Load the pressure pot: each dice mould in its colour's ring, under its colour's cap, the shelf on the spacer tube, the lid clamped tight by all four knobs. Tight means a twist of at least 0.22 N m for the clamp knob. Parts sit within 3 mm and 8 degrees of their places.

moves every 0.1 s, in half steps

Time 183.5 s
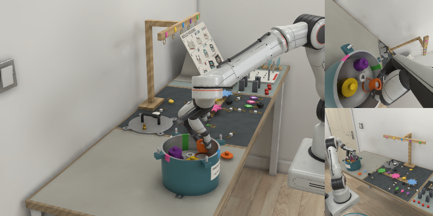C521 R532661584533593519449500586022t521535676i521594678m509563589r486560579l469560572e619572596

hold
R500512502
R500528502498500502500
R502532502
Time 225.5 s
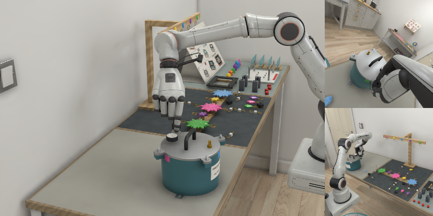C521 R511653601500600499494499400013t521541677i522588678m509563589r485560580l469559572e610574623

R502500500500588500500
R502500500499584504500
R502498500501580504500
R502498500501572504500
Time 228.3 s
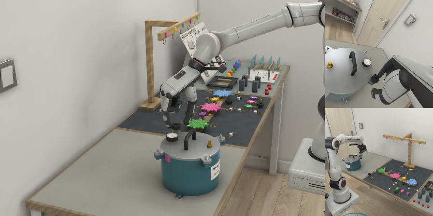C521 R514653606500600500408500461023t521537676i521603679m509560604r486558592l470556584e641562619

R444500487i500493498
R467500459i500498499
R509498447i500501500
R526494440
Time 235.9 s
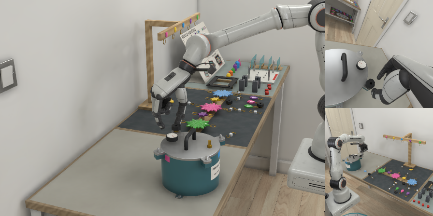C521 R506654605501600499408501461020t520537676i521594678m509561605r486557593l469556584e634563619

R526496440
R527498436t507504500
R545498468t509510499
R563498512t505508499
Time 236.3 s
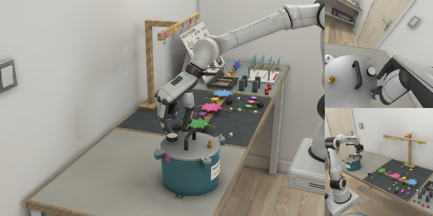C521 R512654595501600500408501461021t522536677i521596678m509561606r486557593l469556584e640562617

R536496544t500501500
R493498554
R478502561t498498500
R477502567t499499500i499494499
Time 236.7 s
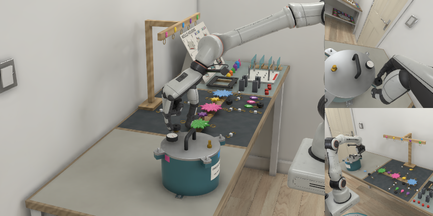C521 R514653604500600499408499461024t522537677i521605679m509561606r486557593l469556584e642561618

R461502533i500489498
R441498488
R470500457i500499500
R511500447
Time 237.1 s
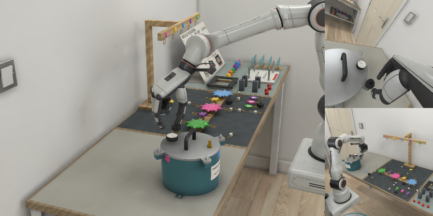C521 R506654605501600499408501461020t520537677i521595678m509561606r486557593l469556584e634563619

R527496438
R527496438t507504500
R545498470t508510499
R560498514
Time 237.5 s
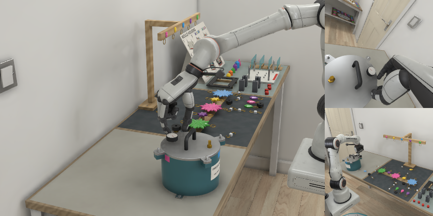C521 R513654595501600500408501461021t522536677i521596678m509561606r486557593l469556584e640562617

R536498544t500501500
R494498550
R470500529t498499500i499500500
R469502512i499496499
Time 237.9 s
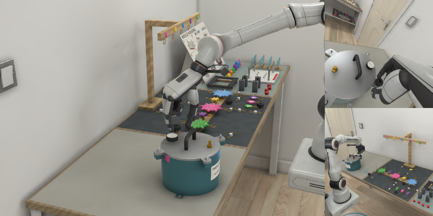C521 R515654601500600499408499461023t522537677i522601679m509561606r486557593l469556584e642561618

R481500502i499495499
hold
Ri500499500
hold
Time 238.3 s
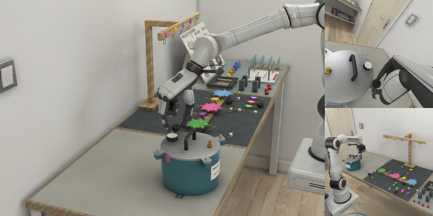C521 R511654602501600500408500462020t521537676i521596678m509561606r486557593l469556584e639562618

Rt500502500i500498500
Rt500504500i500495500
hold
Rt500504500i500495500
Rt500504500i499500500
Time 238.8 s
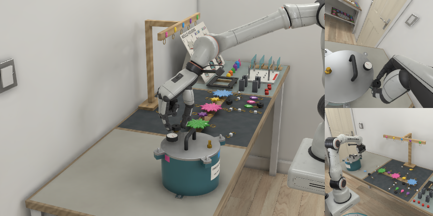C521 R511654602500600500408500462015t521541677i521593678m509561606r486557593l469556584e639562618

Rt500504499i500494498
Rt501515496i502483495m500500496r500501497l501500497
Rt503526492i505472491m500499495r500500496l501501496
Rt503529490i505470489r500500496
Rt503529490i505470489m500500495r500500496l501501496
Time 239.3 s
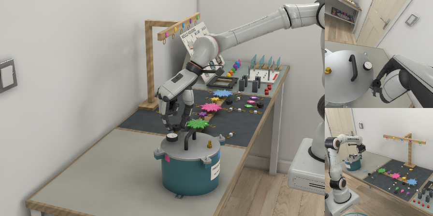C521 R511654602500600500408500462011t521543676i522590678m509561601r486557590l470556581e639562618

R504498501m500500495r500500496
Rr500501496l501501497
R504498501500502500500m500500496r500501496l500501497
R504498501500518500500m500500496r500501496l500501497
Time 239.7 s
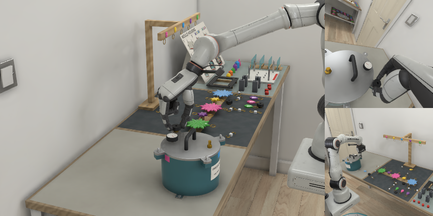C521 R511654602500600500407500462011t521543676i522590678m510561596r486558585l470558577e640562618

R504498501500534500500
R504498501500542500500m500501496r499501497l500501497
R502498502502544500500
R502498502502544500500
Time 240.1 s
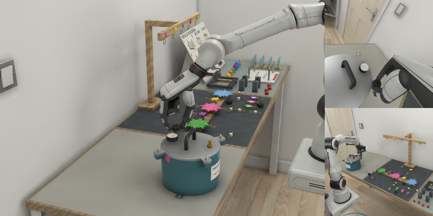C521 R511654602500600499400500490011t519543676i522590678m510562591r486558581l469559573e643561617

R504498503502544500500t506528491m499502498r500502498l500501499
R504498503502544500500
R504498503502546498500
R504498503500554498500t510528491i505471490r499502499
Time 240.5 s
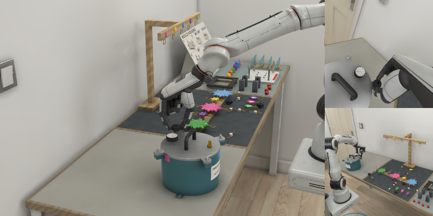C521 R511654602500600499403500523012t516544675i522590678m509564589r486560580l469560573e643561615

R503498505500560500500
R503498505502570498500
R504498503502580498500t513528491i503473490
R504498501502586498500
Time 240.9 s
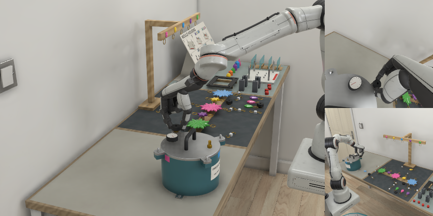C521 R511654602499600499426500567011t513544675i525588678m509564589r485561579l469560572e636563612

R504498501502588498500t516527492i502474491
R504498501501566496500
R506498501501532496500t520526492i500476491
R506498501t523525493i500478492
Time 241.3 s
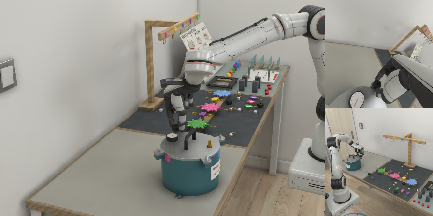C521 R511654602499600500463500593011t510544675i525587678m509564589r485561579l469560572e624567606

Rt524524493i500480493
Rt523522494i501482494
Rt512511498i500491497
Rt499500500i500499500
Rt499499500i500501500
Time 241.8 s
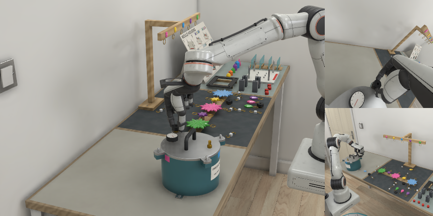C521 R511654602499600500463499593012t511543675i524589678m509564589r485561579l469560572e624567606

Rt500498500
Rt501498500i500501500
Rt500497500i500501500
Rt504492500i499508499m500499506r500497504l501497503
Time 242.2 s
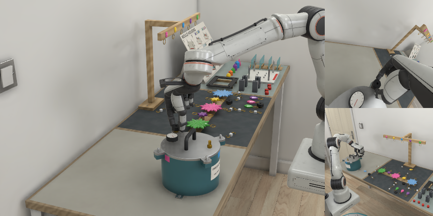C521 R511654602500600500464500593016t510540675i524592678m509564589r485561579l469560572e624568606

Rt507487501i498516499m500499508r501496505l500498504
Rt509488501i498516499m500499508r500497509l501497508
Ri498508500m500500508r500500506l501499504
Rt504497501m500499508r500500504
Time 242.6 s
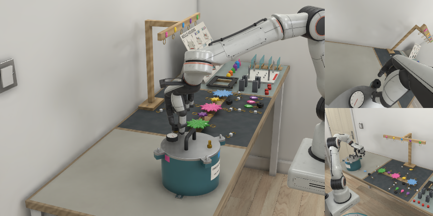C521 R511654602500600500464500593036t518528676i522608677m509563597r486557587l469557579e624568606

Rt502499500r500500503l500500502
Rm500499504r500500503
Rr500500503l500500502
R502484500m500500501r500500503l501500502
